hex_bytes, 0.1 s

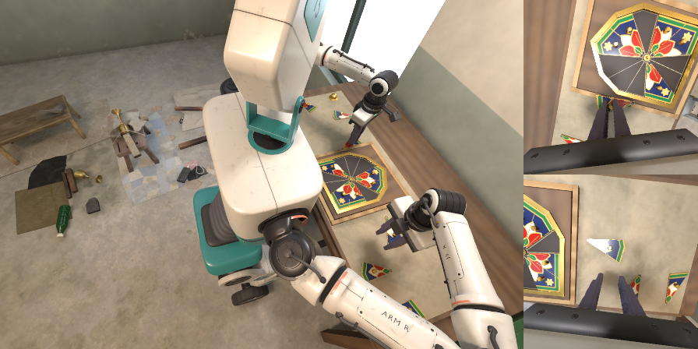R 394 711 213, 0 100 1, 26 1 -97, 36. L 373 709 596, 1 100 0, -75 1 -66, 11. Base. Camera 795, 2 85 52, 100 -3 0

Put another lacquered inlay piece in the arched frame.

7F69707FC801805834B7581E8AE8027FD7FA59EFFF800800800
